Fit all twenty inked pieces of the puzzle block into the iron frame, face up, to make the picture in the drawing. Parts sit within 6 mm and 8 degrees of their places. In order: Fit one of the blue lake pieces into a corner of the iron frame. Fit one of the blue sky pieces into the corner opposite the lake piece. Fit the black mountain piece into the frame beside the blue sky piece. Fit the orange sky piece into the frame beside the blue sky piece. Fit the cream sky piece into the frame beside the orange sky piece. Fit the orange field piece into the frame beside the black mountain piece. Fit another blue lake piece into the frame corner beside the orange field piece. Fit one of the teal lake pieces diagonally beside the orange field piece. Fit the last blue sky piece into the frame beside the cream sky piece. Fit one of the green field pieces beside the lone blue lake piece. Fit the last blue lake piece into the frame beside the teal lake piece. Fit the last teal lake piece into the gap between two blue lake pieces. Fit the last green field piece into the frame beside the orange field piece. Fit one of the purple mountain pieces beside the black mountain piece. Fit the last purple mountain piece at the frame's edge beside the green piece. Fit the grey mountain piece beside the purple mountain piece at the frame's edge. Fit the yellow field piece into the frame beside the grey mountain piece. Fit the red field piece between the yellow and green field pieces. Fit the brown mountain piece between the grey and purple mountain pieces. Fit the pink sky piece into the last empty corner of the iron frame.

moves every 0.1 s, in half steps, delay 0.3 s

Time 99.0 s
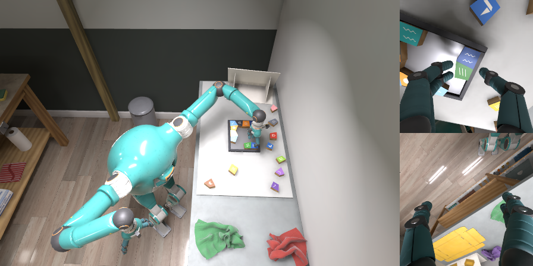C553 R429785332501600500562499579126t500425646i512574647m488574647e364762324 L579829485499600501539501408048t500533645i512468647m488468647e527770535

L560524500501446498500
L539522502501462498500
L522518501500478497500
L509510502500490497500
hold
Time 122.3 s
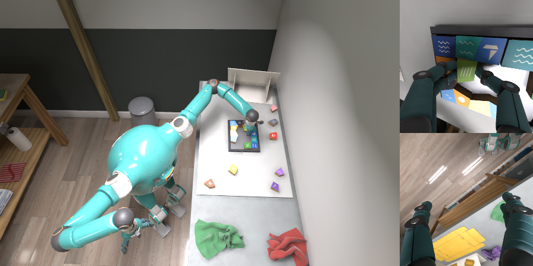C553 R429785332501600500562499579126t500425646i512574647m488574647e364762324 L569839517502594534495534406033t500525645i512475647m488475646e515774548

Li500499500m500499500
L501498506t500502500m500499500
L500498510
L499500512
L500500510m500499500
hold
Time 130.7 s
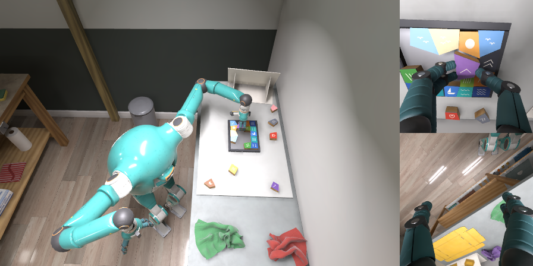C553 R429785332501600500562499579126t500425646i512574647m488574647e364762324 L560834519499600500507500600031t500524645i512475646m488477646e498783559

L500516490532500501500
L501512488539500502500
L502510491539500502500
L501508496527500500500
L501506498514500501500
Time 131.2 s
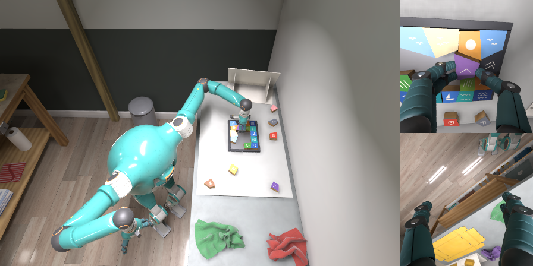C553 R429785332501600500562499579126t500425646i512574647m488574647e364762324 L560838518498599515507485599031t500524645i512475646m488477646e504778555

hold
L500502500t500487496i500512497m500509498
Lt500495499i500504499m500503499
Lt500501500i500499500m500499500
Lt500502500i500498500m500498500
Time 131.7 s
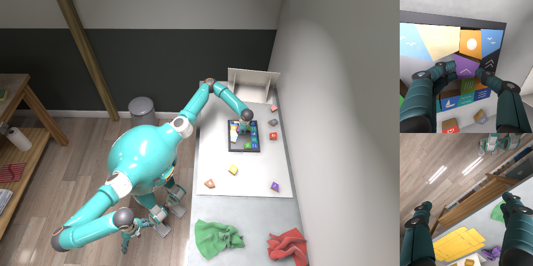C553 R429785332501600500562499579126t500425646i512574647m488574647e364762324 L560839517498594533507467594031t500525645i512475646m488477646e510776552

Lt500503500i500497500m500497500
Li500497500m500497500
Lt500502500
Lt500502500i500499500m500498500
L500500500500498500500t500502500m500498500
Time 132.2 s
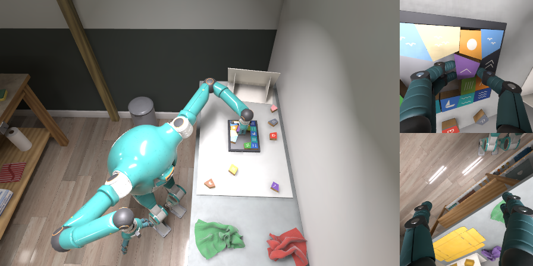C553 R429785332501600500562499579126t500425646i512574647m488574647e364762324 L560839517498595533507468594037t500528645i512472647m488474646e510776552

L498500506500490500500m500498500
L496498509500484500500
L497498510500488500500t500501500
L498500509e498508503
L498500506502498501500
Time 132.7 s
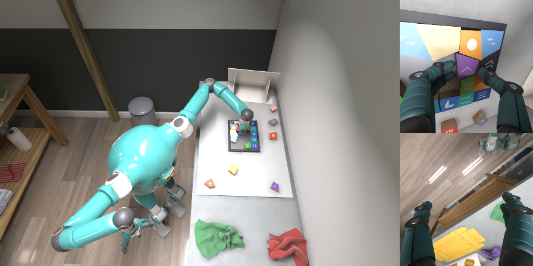C553 R429785332501600500562499579126t500425646i512574647m488574647e364762324 L560839518496595532501468595042t500530645i512471647m488471646e509776552

L499498502
L500494497500500500500
L502490494
L501492496
hold
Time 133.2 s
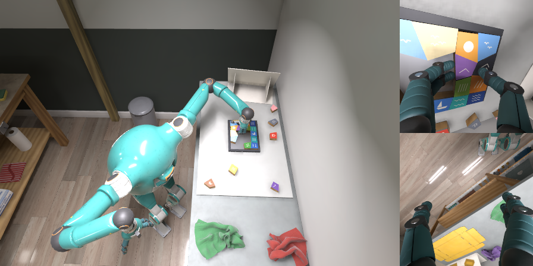C553 R429785332501600500562499579126t500425646i512574647m488574647e364762324 L559839519495594533499467594043t500531645i512471647m488471646e509777552

hold
hold
L500480500
L501460496
L513464470491504498500
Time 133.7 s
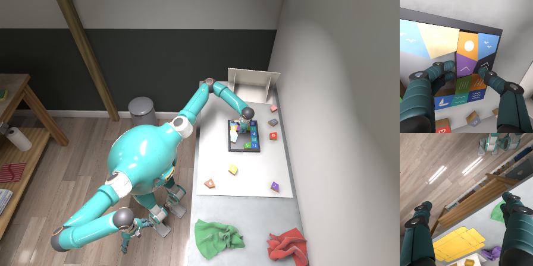C553 R429785332501600500562499578126t500425646i512574647m488574647e364762324 L559837519495594532499467595043t500531645i512471647m488471646e509776552

L526478439481508498500t500502500i500497500m500497500
L536486415477514498500
L543490400477518498500i500498500
L546492392478520499500
L546494389477520500500
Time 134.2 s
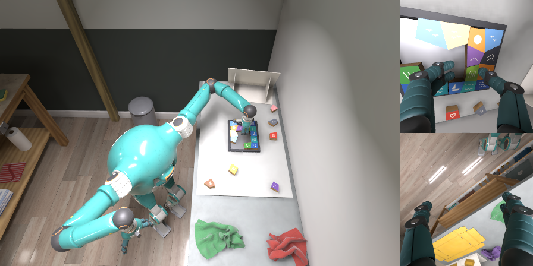C553 R429785332501600500562499579126t500425646i512574647m488574647e364762324 L565830504498598520506480598046t500532645i512469647m488469646e514774548

L544496391477520500500
L546498392480520500500
L546500389487520500500
L546500389496520499500e556478409
L544500391498520499500e550476400
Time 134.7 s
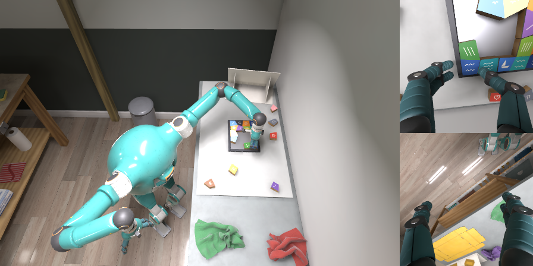C553 R429785332501600500562500579126t500425646i512574647m488574647e364762324 L577829473499600501524499597047t500533645i512468647m488468646e529769533

L546500389498520499500e548488393
L544506391500518500500e543502390
L544508391501518498500e535504384
L544510391500520497500
L542514397498518499500
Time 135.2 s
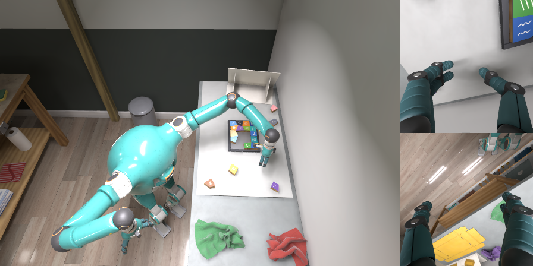C553 R429785332500600500562499578126t500425646i512574647m488574647e364762324 L588829446498600500540500592047t500533645i512468647m488468646e543766504

L535520414498516499500
L528518433500512497500
L521514456500508497500
L512508474
L506504489500502500500
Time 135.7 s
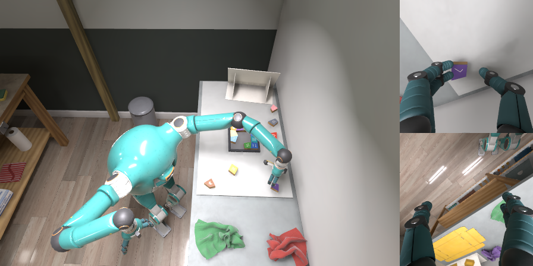C553 R429785332500600500562500579126t500425646i512574647m488574647e364762324 L598833420499600500554500584047t500533645i512468647m488468646e547772474

hold
L500500500
hold
hold
L500512500
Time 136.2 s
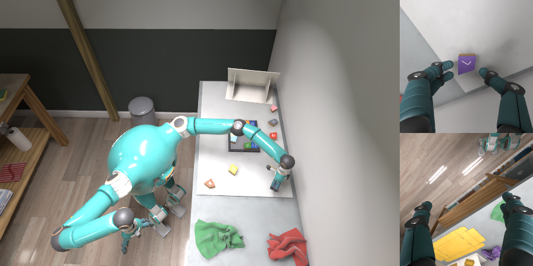C553 R429785332501600500562499579126t500425646i512574647m488574647e364762324 L599835416499600500556500583047t500533645i512468647m488468646e546774469

L500526500
L500530500
L500528500t500496500i500504500m500503500
L500522500t500489500i500511500m500511500
L500512500t500496500i500504500m500503500
L500506500i500502500m500501500
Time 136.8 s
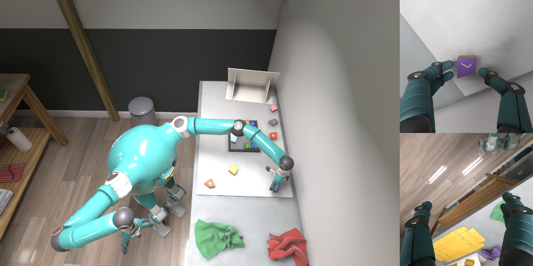C553 R429785332501600500562499579126t500425646i512574647m488574647e363762324 L599839416499600500556500583047t500532645i512468647m488468646e547776469

Lt500497499i500502499m500501500
Lt500489497i500509498m500508499
Lt500482495i500514496m500514497
Lt500481494i500516496m500515496
hold
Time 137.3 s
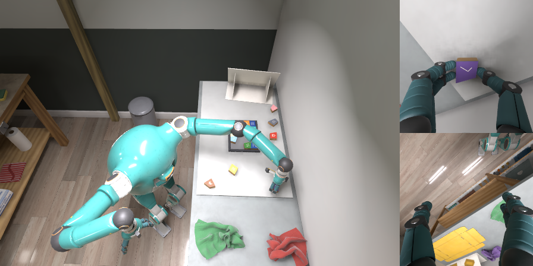C553 R429785332501600500562499578126t500425646i512574647m488574647e363762324 L599842416499600500556500583036t500527645i512474646m488473646e547777469

Lt500481494m500515496
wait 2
L500484500
L499468502500504500500
L491454516498518499500
L480450533498536499500
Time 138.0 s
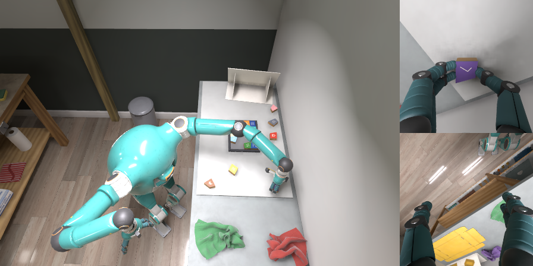C553 R429785332501600500562499579126t500425646i512574647m488574647e363762324 L599842417499600500556500583032t500524645i512475646m488475646e547777469

L468454553498558499500
L458464566498574499500
L453476572498580499500
L452486574500580500500e481482596
L451492576500580500500
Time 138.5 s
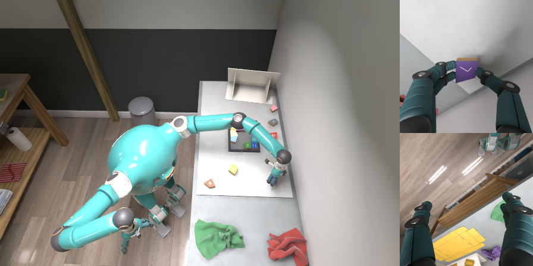C553 R429785332501600500562499579126t500425646i512574647m488574647e363762324 L594830425500600499581500559032t500524645i512475647m488475646e546769487

L451496576502582501500
L452498574502582501500
L451502576502580501500
L451502576502580501500
L451502576502582501500
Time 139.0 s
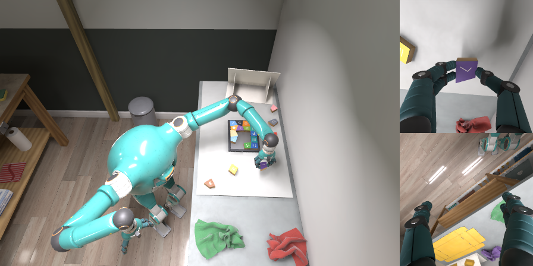C553 R429785332501600500562499578126t500425646i512574647m488574647e364762324 L581827446500600498599500487032t500524645i512475647m488475646e540767513

L449504574502582501500
L448506576502582501500
L448512576502580501500
L450516573502578501500
L460518560500568500500e449516552
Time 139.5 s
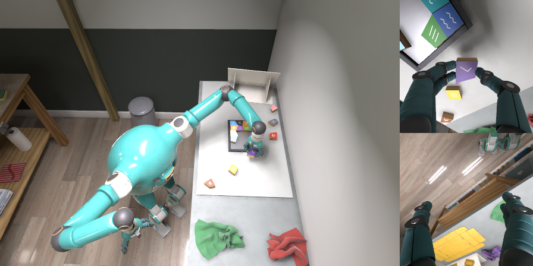C553 R429785332501600500562499579126t500425646i512574647m488574647e364762324 L568828467499600499562500422032t500524645i512475647m488475646e529770534

L470520547500554500500
L479516532502538501500
L487510520502524501500
L496506509
hold
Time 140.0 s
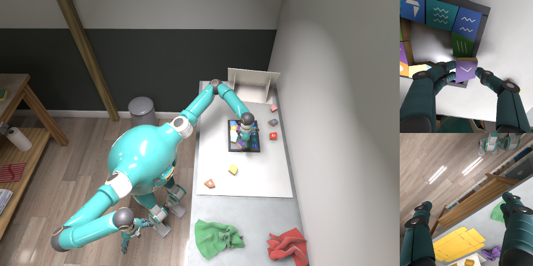C553 R429785332501600500562499578126t500425646i512574647m488574647e364762324 L556833484499600500503500400032t500524645i512475647m488475646e516773547

L500500500
hold
hold
L500506500
L500514500
L500516500
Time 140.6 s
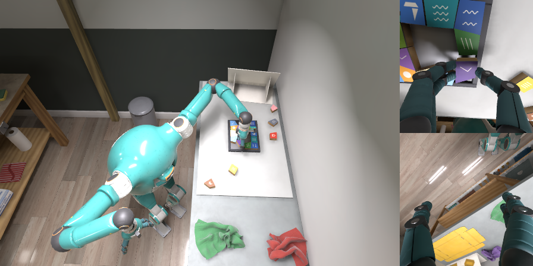C553 R429785332501600500562499579126t500425646i512574647m488574647e364762324 L556833486499600501498501400032t500524645i512475647m488475646e515773547

L500512500
L499508502
L502506501
L502504501
L500504500
